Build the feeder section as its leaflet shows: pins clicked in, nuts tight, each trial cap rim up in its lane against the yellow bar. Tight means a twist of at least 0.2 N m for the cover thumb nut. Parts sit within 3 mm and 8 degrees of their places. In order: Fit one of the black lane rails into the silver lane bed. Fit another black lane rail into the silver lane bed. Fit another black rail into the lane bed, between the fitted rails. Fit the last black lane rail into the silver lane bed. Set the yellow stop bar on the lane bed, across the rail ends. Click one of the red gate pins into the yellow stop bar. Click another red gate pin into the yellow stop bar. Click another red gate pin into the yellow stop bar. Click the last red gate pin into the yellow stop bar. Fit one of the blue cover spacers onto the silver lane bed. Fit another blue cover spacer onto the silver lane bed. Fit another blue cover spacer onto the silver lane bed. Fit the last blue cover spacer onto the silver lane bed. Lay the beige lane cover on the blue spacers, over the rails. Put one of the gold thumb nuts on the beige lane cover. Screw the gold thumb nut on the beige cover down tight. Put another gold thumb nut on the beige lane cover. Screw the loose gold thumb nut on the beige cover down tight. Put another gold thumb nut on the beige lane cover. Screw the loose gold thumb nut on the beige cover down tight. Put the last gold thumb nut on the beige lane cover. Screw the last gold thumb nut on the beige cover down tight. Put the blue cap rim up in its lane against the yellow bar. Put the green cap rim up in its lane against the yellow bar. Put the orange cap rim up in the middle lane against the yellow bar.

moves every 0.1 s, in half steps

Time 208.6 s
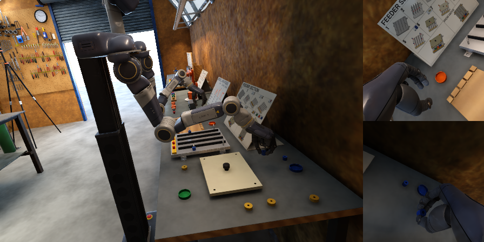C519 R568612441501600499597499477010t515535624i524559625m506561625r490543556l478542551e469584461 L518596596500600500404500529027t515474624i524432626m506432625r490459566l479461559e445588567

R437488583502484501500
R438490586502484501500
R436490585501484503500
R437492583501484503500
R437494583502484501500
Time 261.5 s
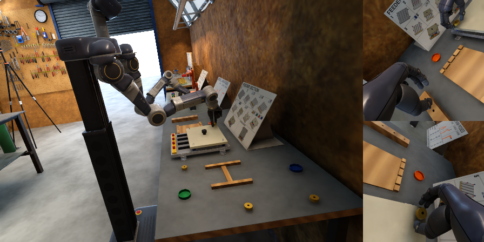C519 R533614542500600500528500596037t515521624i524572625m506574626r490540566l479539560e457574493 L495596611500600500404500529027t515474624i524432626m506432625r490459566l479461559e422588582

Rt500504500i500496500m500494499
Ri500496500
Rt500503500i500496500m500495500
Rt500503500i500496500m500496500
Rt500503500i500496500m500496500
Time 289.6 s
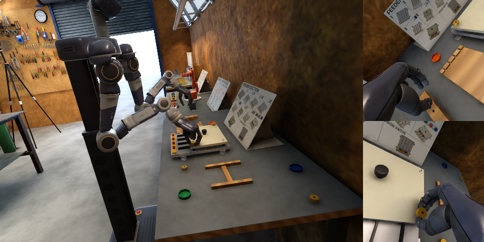C519 R499613484502600500596498471018t515531624i524563625m505564625r490543556l478542551e404586458 L495596611500600500404500529027t515474624i524432626m506432625r490459566l479461559e422587582

hold
Rt502506499i500497499m500496498
Rt501502500i500499500m500499500
Rt500499500i500501500m500501500
Rt500498500i500502500m500502500
Rt500496500i500503500m500503500
Rt500495500i500504500m500504500
Rt500494500i500506500m500505500r500498504l501498502
R499500497t500495500r500499503l501498503
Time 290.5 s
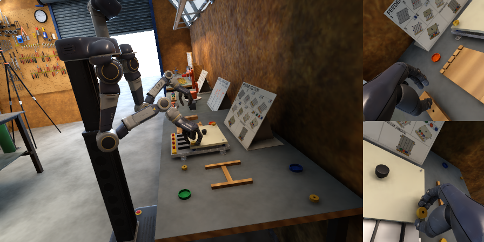C519 R499613484502600500596498471030t515525624i524569625m505570625r490543557l478541552e404586458 L495596611500600500404500529027t515474624i524432626m506432625r490459566l479461559e422587582

Rm501502500r500498506l500498506
Rr500499504
R496498500i500501500r499500504
R487498502499500502500r500500502l501500502
R478496501501500503500r500500502
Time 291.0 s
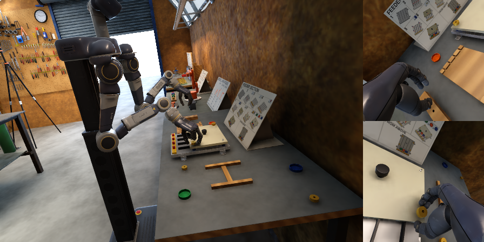C519 R498613484501600500596499471035t514522624i524572625m506572625r490541563l478539558e404586458 L495596611500600500404500529027t515474624i524432626m506432625r490459566l479461559e422587582

R480496486501496503500r500500502l501500502e485494486
R482500471501490503500r500500502l500500501
R476500470500490500500i499496500m500497499r500499501
R467500478500490500500i498494500m500499500r500499501
R462502494500488500500i498491499
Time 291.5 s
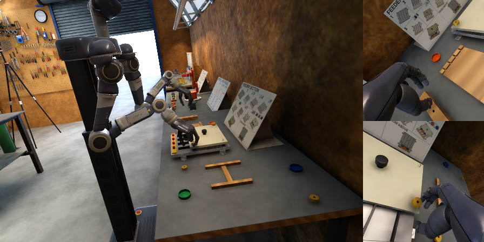C519 R493613479500600500598500478040t514522624i524580626m506572625r490540566l479539560e397583454 L495596611500600500404500529027t515474624i524432626m506432625r490459566l479461559e422587582

R466502510502488501500i498488499
R477500531502488501500i500489498
R491498543500488500500i500494499
R502500543498488499500i501501500
R510500543500488500500i501504501
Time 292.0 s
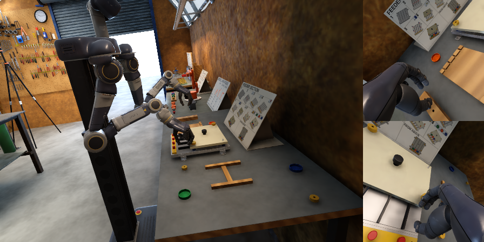C519 R488613486501600500599499488031t514522624i523568624m505568624r490540566l479539560e395582452 L495596610500600500404500529027t515474624i524432626m506432625r490459566l479461559e422587582

R521502531502488501500i501505501m501505501
R530504513502488501500m501507502
R531504495502488501500m501508502
R528502480500490500500m501509502
R519500465500490500500m500506501
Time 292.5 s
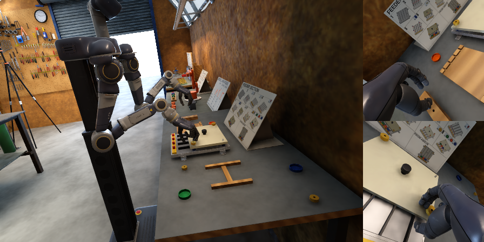C519 R495613489500600501600500499036t515522624i524572625m507572625r490540566l479539560e401584456 L495597611500600500404500529027t515474624i524432626m506432625r490459566l479461559e422587582

R509500454500490500500
R501500452500490500500m499501501
R498500457501490498500m499498500
R487500462498490499500m499496499
R474500469498490499500i498494499m500496499
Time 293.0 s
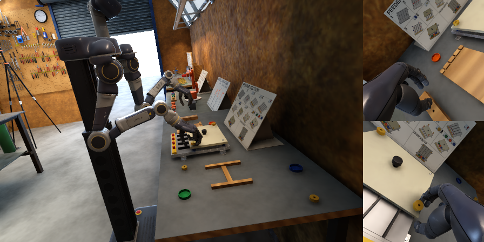C519 R496613479501600501600499509041t514522624i525579626m506576626r490540566l479539560e397583456 L495596611500600500404500529027t515474624i524432626m506432625r490459566l479461559e422587582

R466502482500490500500i498491499m500497499
R464502498501488503500i499488499
R467500520501488503500i500489498m500499500
R476498537500488500500
R489500542498488499500i501500500
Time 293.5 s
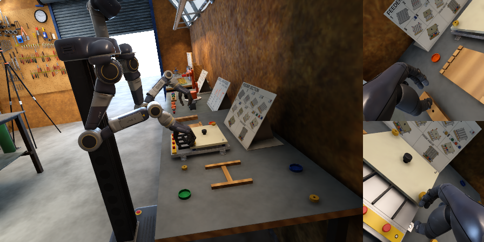C519 R488613480500600500598500519033t514521624i523567624m506572625r490540566l479539560e390580453 L495596610500600500404500529027t515474624i524432626m506432625r490459566l479461559e422587582

R496502542500488500500i501504501
R508502537502488501500i501505501
R522504525502488501500m501508502
R533504508502488501500m501509502
R534502490500490500500m501510502
